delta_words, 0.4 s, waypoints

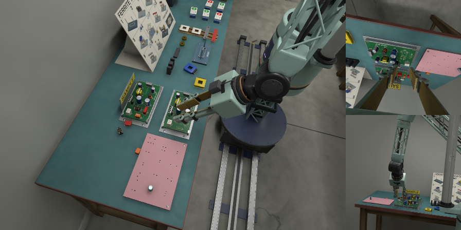R 84 677 457, -64 75 15, -22 1 -97, 46. Base. Camera 772, 6 84 55, 100 -7 0

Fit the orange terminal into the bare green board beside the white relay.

R left 128 down 27 near 98 tipnear 2 cw 8 tipright 6 B500500500
